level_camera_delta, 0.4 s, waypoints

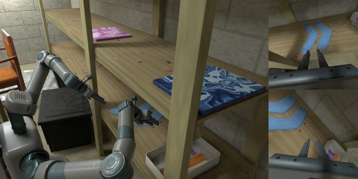R 118 753 983, 61 67 42, 78 -42 -46, 30. L -209 721 1181, 61 72 32, 45 1 -89, 31. Base. Camera 878, 0 47 88, 100 0 0

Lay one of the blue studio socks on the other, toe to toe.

R523523676538510521500 L577553488499486502500 B500500500
